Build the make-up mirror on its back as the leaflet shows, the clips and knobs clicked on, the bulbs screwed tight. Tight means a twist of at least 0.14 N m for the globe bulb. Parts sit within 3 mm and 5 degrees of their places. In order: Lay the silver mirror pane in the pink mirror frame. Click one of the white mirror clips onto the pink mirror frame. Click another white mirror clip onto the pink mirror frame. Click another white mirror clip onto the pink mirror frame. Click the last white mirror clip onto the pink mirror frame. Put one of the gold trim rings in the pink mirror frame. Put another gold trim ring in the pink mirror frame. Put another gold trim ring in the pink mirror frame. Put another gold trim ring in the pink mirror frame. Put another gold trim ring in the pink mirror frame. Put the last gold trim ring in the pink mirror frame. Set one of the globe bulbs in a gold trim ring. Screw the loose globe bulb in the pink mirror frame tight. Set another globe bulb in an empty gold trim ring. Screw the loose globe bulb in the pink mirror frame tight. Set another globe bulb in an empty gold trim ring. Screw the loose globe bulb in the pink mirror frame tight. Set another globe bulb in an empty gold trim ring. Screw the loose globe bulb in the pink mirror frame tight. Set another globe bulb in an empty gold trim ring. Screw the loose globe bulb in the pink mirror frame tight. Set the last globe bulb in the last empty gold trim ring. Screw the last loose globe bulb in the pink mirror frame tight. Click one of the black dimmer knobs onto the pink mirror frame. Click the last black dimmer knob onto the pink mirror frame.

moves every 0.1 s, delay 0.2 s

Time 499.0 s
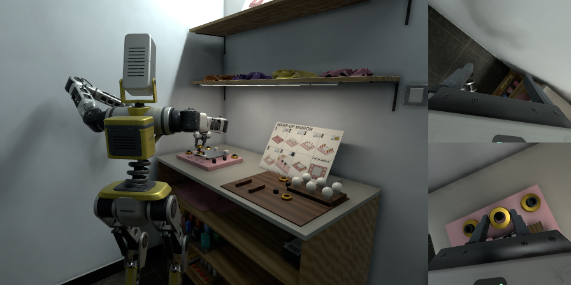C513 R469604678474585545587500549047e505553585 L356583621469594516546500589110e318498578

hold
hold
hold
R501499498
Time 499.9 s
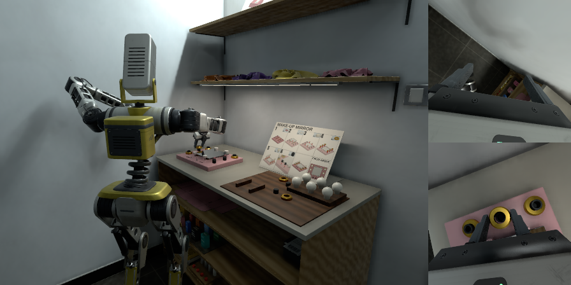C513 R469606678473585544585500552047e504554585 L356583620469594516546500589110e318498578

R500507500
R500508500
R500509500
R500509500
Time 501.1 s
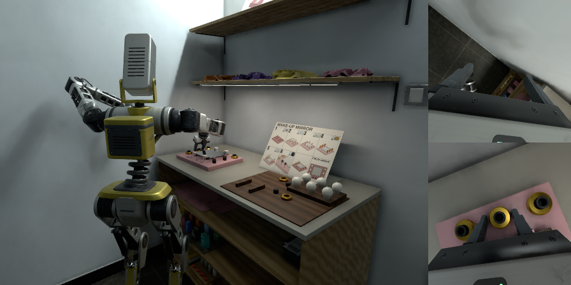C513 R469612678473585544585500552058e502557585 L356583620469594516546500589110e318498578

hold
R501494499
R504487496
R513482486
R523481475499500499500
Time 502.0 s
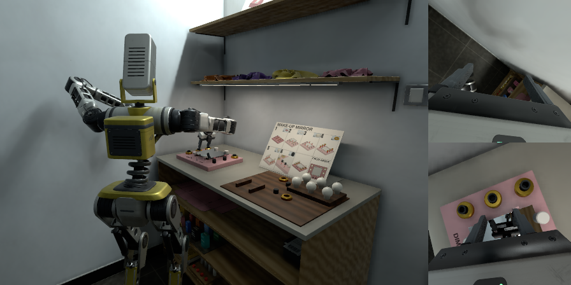C513 R480603667474586543585500552058e517553577 L356583620469594516546500589110e318498578

R539499458
R538500459498500499500
R538501459497500499500
R538501459497500499500
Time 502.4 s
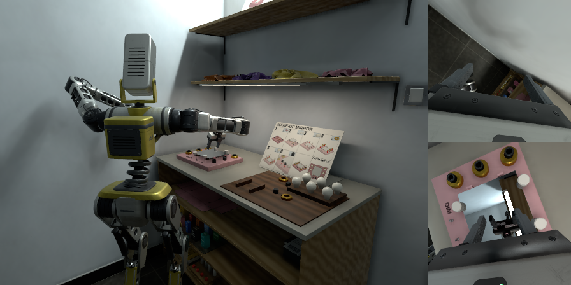C513 R497602649475588541585500552063e533551561 L356583620469594516546500589110e318498578

R539502459497499499500
R538503459498499499500
R538504459498500499500
R538503459498500499500
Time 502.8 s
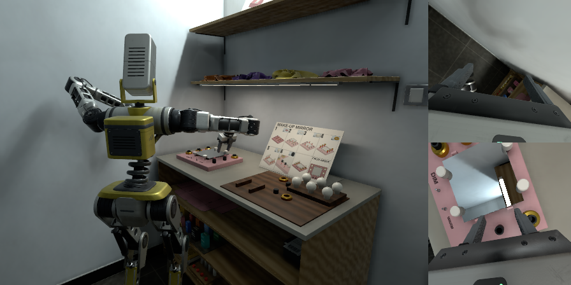C513 R514602631477590537585500552063e542548543 L356583620469594516546500589110e318498578

R538503459498500499500
R537504459497500499500
R537504459497500499500
R538504460498500499500
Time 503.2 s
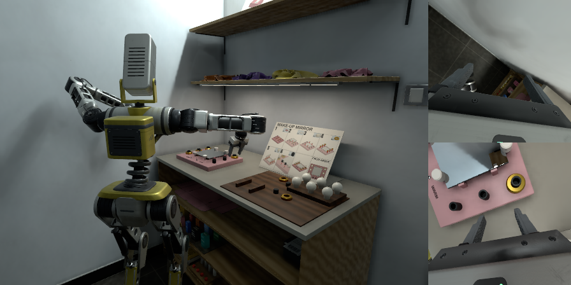C513 R530604613479591535585500552063e547543525 L356583620469594516546500589110e318498578

R539505459498500499500
R538505459498500499500
R538505459497500498500e496490475
R538504460e495492478
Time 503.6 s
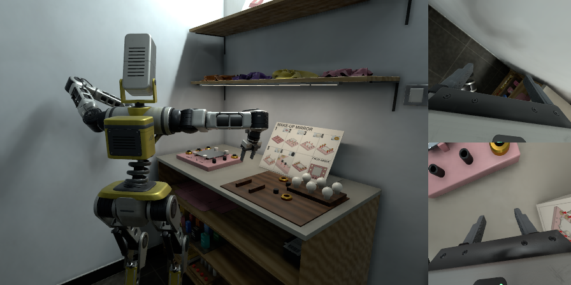C513 R547606596480592532585500552063e546536511 L356583620469594516546500589110e318498578

R538504460498500499500e495493481
R538505459497500499500
R538505459497500499500
R538505459498500498500
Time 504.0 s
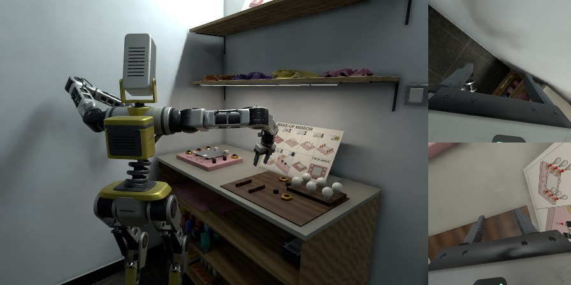C513 R564608578482594530585500552063e545532501 L356583620469594516546500589110e318498578

R537505460498500498500
R535506462498500499500
R529507469498500499500
R521507477
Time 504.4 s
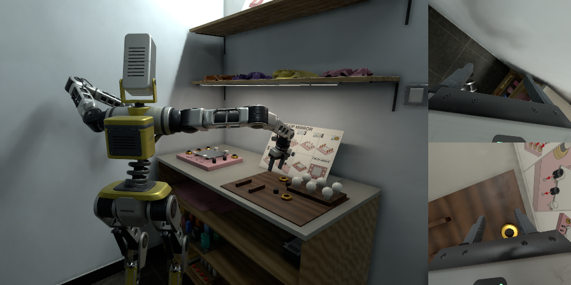C513 R580610560484595527585500552063e543531497 L356583620469594516546500589110e318498578

R511506488
R504505496
hold
hold
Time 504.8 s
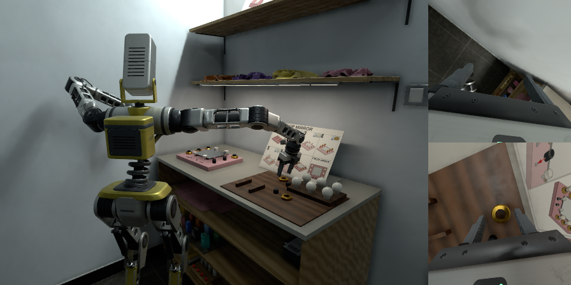C513 R588612552484595526585500552063e544532498 L356583620469594516546500589110e318498578

R500501500
hold
R500501501
R499506502
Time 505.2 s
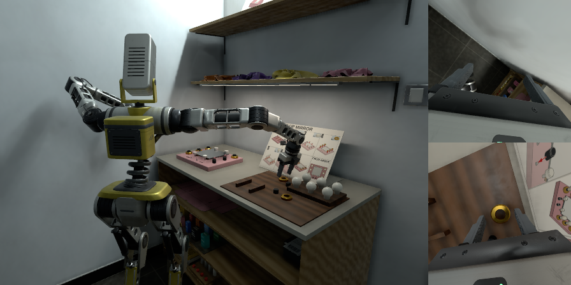C513 R588613552484595525585500552063e544532499 L356583620469594516546500589110e318498578

R499512502500500500494
R500514501
R500513500
R500508500
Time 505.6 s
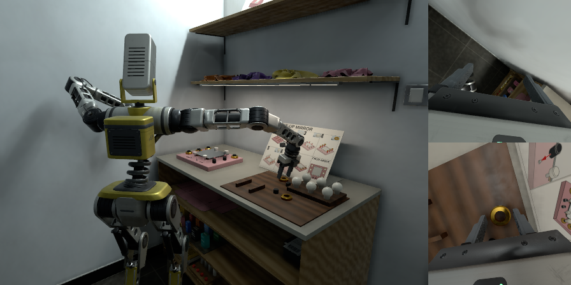C513 R588616553484595525585500552057e544533500 L356583620469594516546500589110e318498578

R500503500
hold
R500500500500500500460
R500500500500500500460
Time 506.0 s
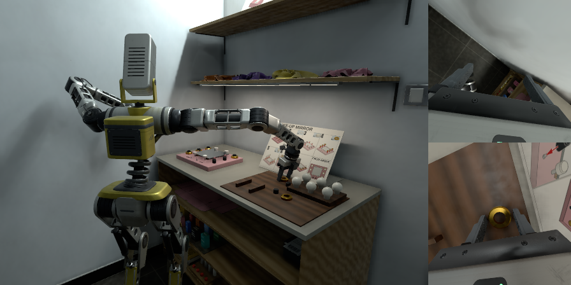C513 R588619553484595525585500552057e545534502 L356583620469594516546500589110e318498578

R500500500500500500490
R500500500500500500490
R500500500500500500490
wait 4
R497496503
R492492508
R482490517500498500500
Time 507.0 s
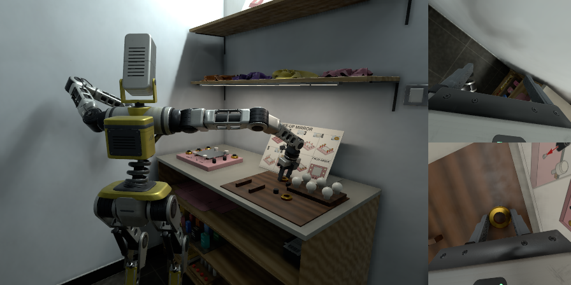C513 R588619553484595525585500552047e545534502 L356583620469594516546500589110e318498578

R472489527
R465490534500497500500e499499497
R462491537500497500500e501503502
R460491539500497500500
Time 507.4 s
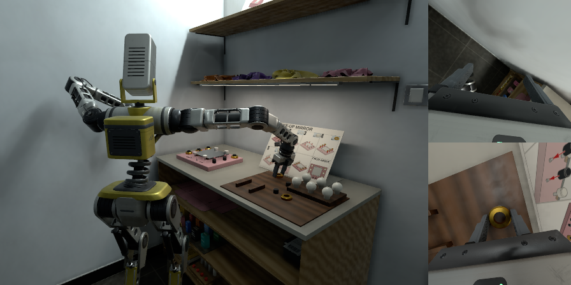C513 R581615560484595525584500554047e544532500 L356583620469594516546500589110e318498578

R459492539500497500500
R459493539500497501500
R460493539500497501500
R460493540500497500500
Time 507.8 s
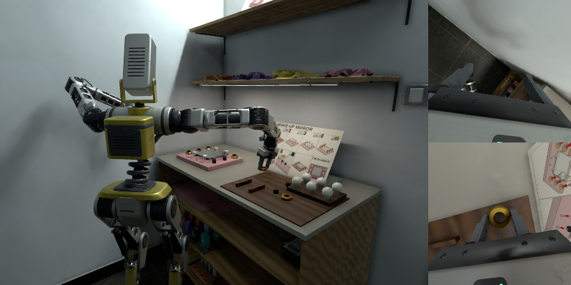C513 R566612574484596524582500557047e545533502 L356583620469594516546500589110e318498578

R460492540500497500500
R460493539500497500500
R460494539500497500500
R460494539501497500500
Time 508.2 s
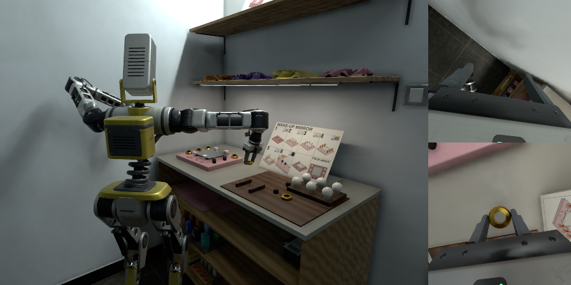C513 R546608593482596523579500561047e547537512 L356583620469594516546500589110e318498578

R460494539501497500500
R461494538500497500500e495510542
R463496537500497500500
R469498531501497500500
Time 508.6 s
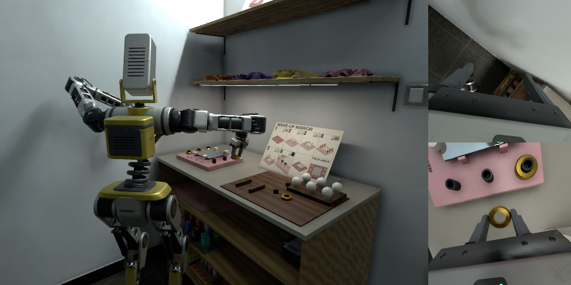C513 R528606610481596523576500565047e546543527 L356583620469594516546500589110e318498578

R477501522
R488503512
R496504504
R500503499
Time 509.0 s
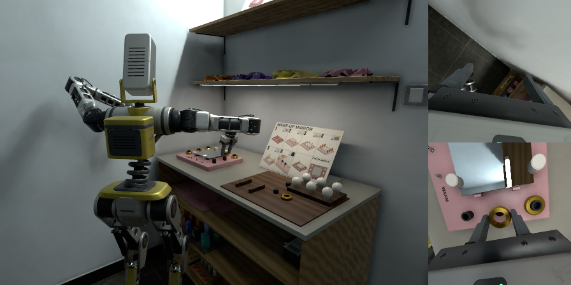C513 R514605623480596522574500568047e543547542 L356583621469594516546500589110e318498578

hold
hold
hold
R501503500
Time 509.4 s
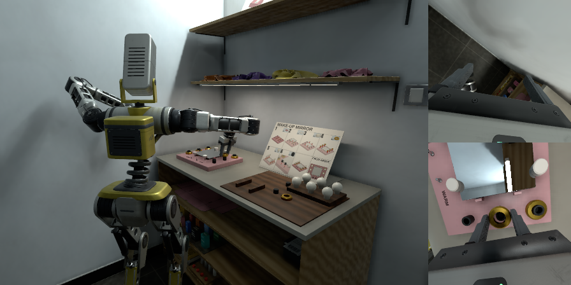C513 R513606624480595522574500568047e543547543 L356583620469594516546500589110e318498578

R502506500
R502507499
R501506500
R500507500
R500509500499500500500
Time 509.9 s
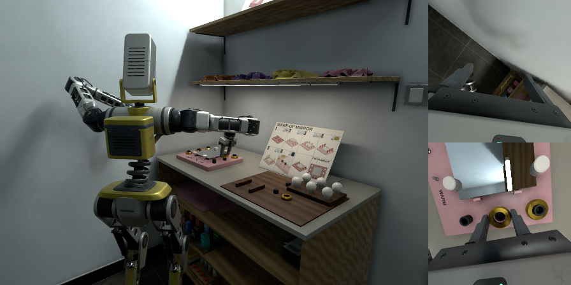C513 R514608624480595522574500568047e542548542 L356583620469594516546500589110e318498578

R500509500
R500509500
R500507500
R500504500
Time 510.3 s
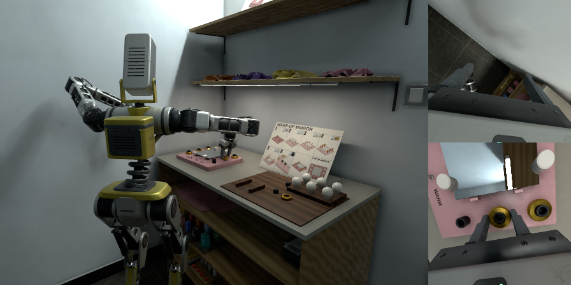C513 R514611624480596521574500568047e542549543 L356583620469594516546500589110e318498578

hold
hold
R500500500500500500511
hold
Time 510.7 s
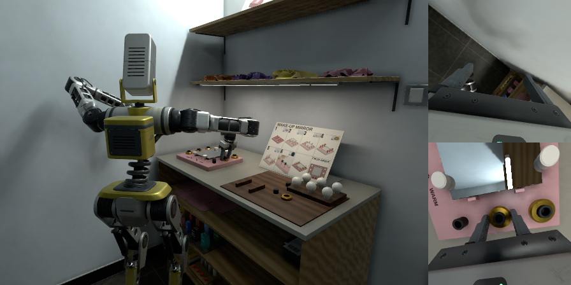C513 R514613624480596522574500568047e542550543 L356583620469594516546500589110e318498578

hold
hold
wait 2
R502497496500499500500
R506494491
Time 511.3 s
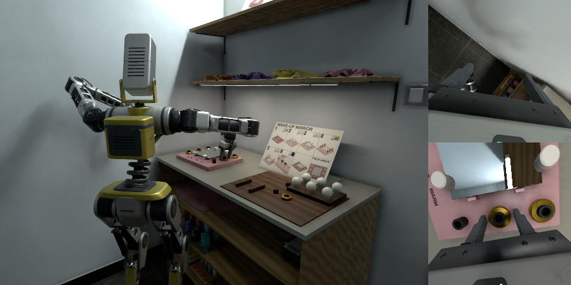C513 R514613624480596522574500568058e542550543 L356583620469594516546500589110e318498578

R515493479500498500500
R523494468500497500500
R528496459500496500500
R530498455500495500500
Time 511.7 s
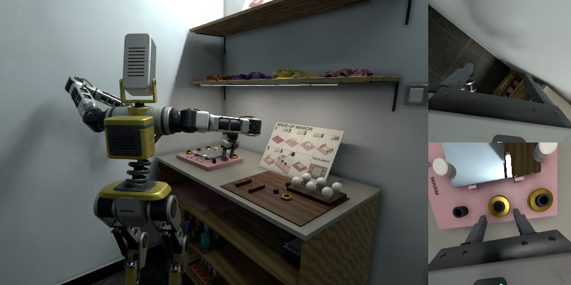C513 R517611620480596521572500569058e544548538 L356583621469594516546500589110e318498578

R531498454500495500500
R531499453500495500504
R531499453499496501500
R530499453499496501500
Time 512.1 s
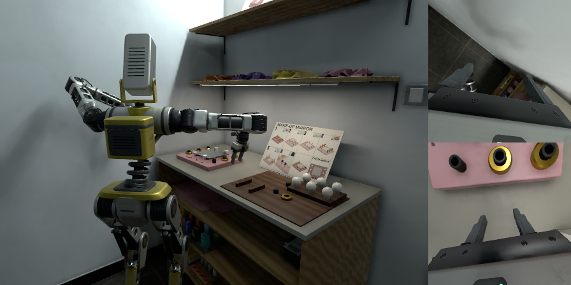C513 R532610598479596520567499574058e547541520 L356583620469594516546500589110e318498578

R529500452500495500500
R528500451500495500500e491485466
R527500450499496500500e489487467
R525500450500496500500e488487470
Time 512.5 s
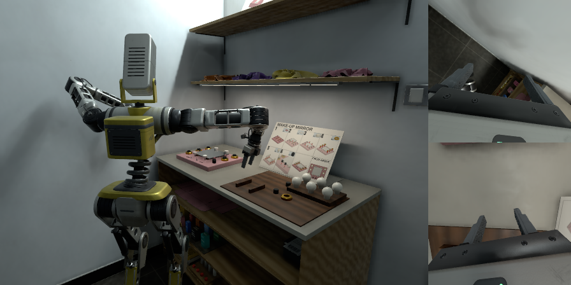C513 R545610578477596518562500579062e545532503 L356583620469594516546500589110e318498578

R524500449500495500500e488488474
R524500450500495500500e488490477
R523501449499496500500e488494478
R521500448499496500500
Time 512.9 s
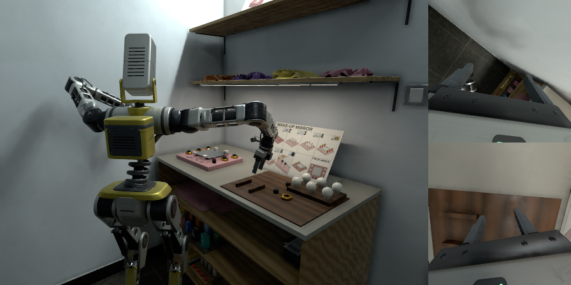C513 R556610556475595517557500582062e540527490 L356583620469594516546500589110e318498578

R520500447500495500500
R520501447500495500500
R519501448500495500500
R518501448499495500500
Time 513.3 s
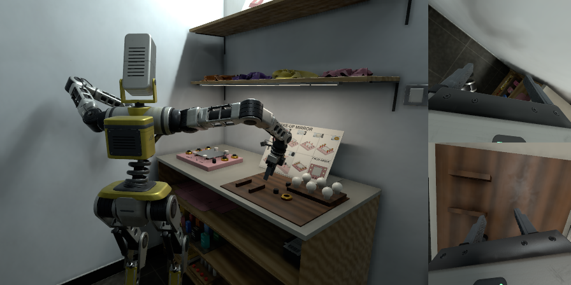C513 R566610533474595515551500586062e535524481 L356583620469594516546500589110e318498578

R518501448499495500500
R517502450500496500500e493507490
R514504459500496499500
R510505470
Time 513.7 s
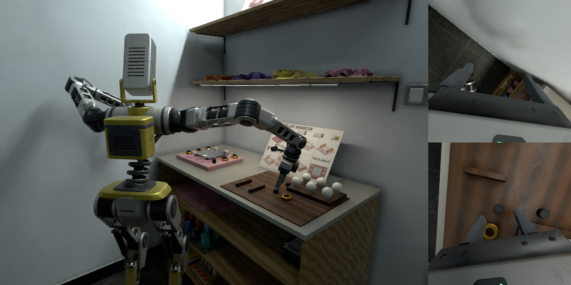C513 R574610510473595513545500589062e531524476 L356583620469594516546500589110e318498578

R506505484499498500500
R502505495
hold
hold
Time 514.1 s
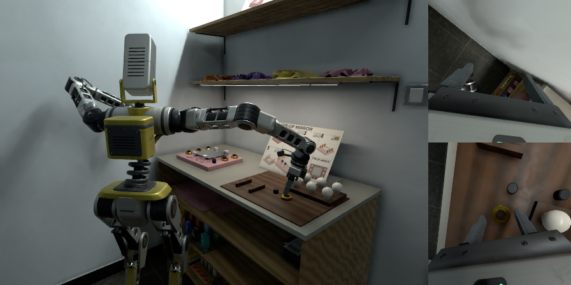C513 R578612499473596512542500591062e530527474 L356583620469594516546500589110e318498578

hold
R500507500500500500495
R500513500
R500515501
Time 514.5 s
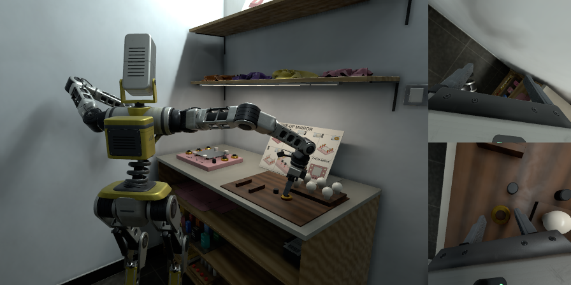C513 R577613499473596512542500591062e531528474 L356583620469594516546500589110e318498578

R500513501
R500508501
R500503500
hold
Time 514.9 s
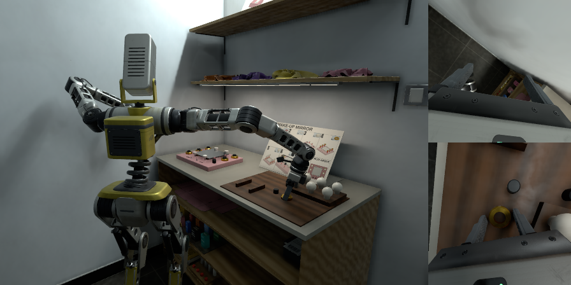C513 R577619500473596512541500591057e532530475 L356583620469594516546500589110e318498578

R500500500500500500460
R500500500500500500460
R500500500500500500460
R500500500500500500490
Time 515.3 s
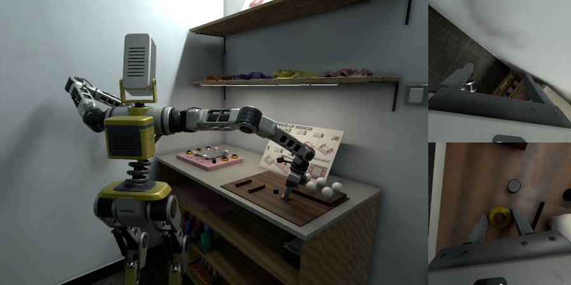C513 R577619500473596512542500591046e532531476 L356583620469594516546500589110e318498578

R500500500500500500490
R500500500500500500490
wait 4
R500494501
R499487503
R494479512
R490475524
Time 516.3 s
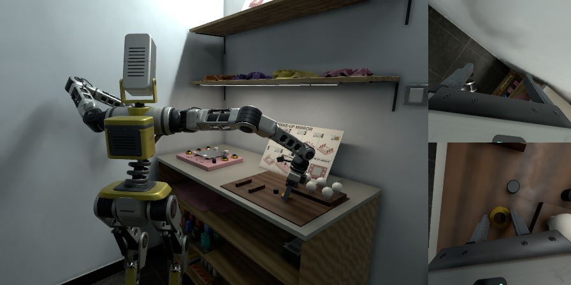C513 R578618500473596512542500591046e532530475 L356583620469594516546500589110e318498578

R486478537
R483483544
R481488548e503495505
R480492549
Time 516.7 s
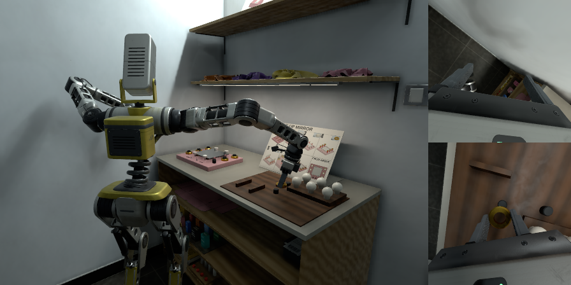C513 R573608512473596512541501591046e531524475 L356583620469594516546500589110e318498578

R480494549
R479496548
R477497548
R476498548
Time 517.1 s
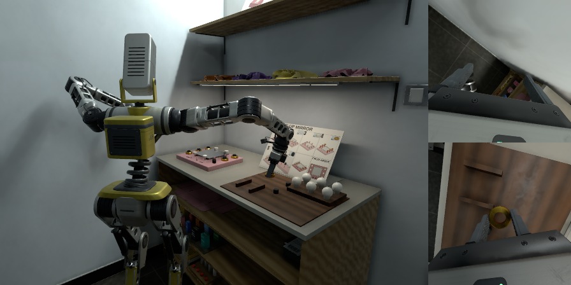C513 R564605533473596512541501591046e533522478 L356583620469594516546500589110e318498579

R475498547
R473499545
R471499544e512512521
R470499544e512514523
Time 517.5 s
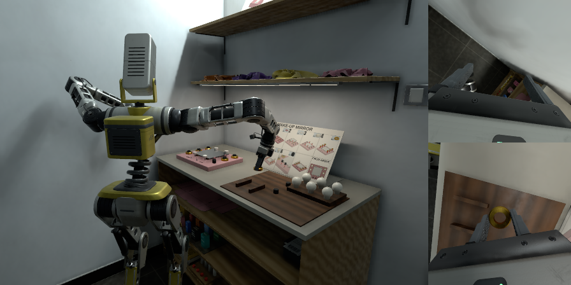C513 R553604554473596512541501591046e538523486 L356583620469594516546500589110e318498579

R469499543e511513524
R467500541e511516528
R465500540
R465499540
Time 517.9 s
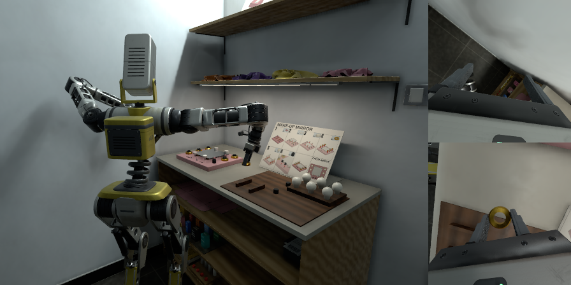C513 R539603572473596512541501591046e543528497 L356583620469594516546500589110e318498578

R463500538
R462500537
R461500535
R460500534
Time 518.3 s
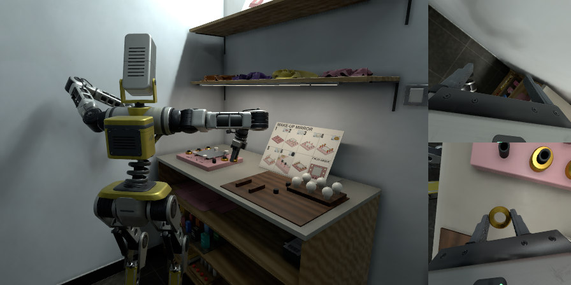C513 R523603589473596512541501591046e546536511 L356583621469594516546500589110e318498578

R460501533
R462502531
R469502525
R477503518
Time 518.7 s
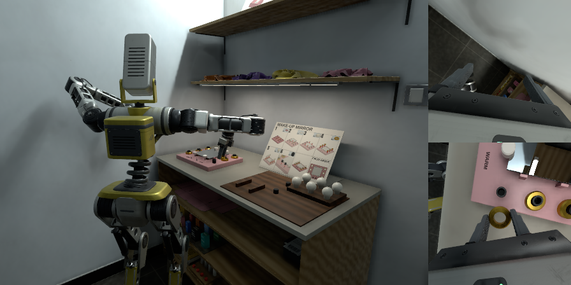C513 R505604604473596512541501591046e546545528 L356583620469594516546500589110e318498578

R488505509
R496506503
hold
hold
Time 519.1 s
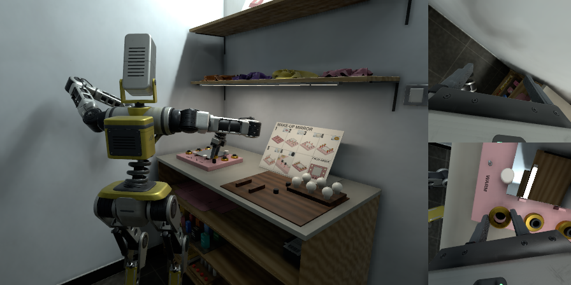C513 R497605610473596512542500591046e543549539 L356583621469594516546500589110e318498578

hold
R500503500
R500506501
R500506501
R500506501
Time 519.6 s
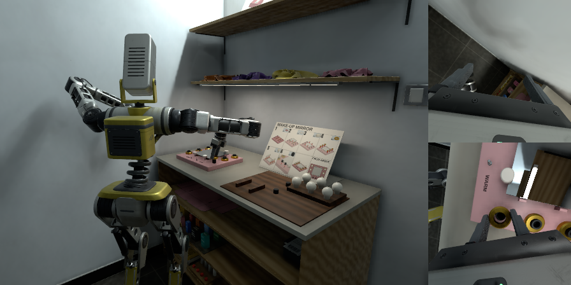C513 R497606610473596512542500591046e543550539 L356583620469594516546500589110e318498578

R500507500
R500508500
R500509500
R500509500
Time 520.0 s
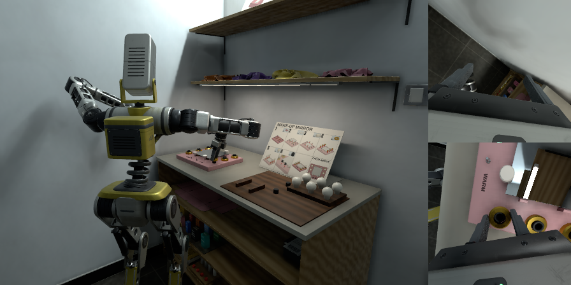C513 R497609611473596512542501591046e543551539 L356583620469594516546500589110e318498578

R500507500
R500504500
hold
hold
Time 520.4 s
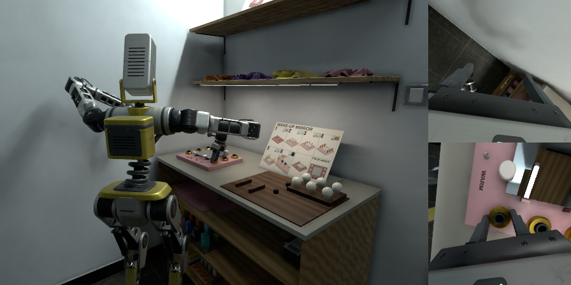C513 R497613611473596512542500591046e543552539 L356583620469594516546500589110e318498578

R500500500500500500512
hold
hold
hold
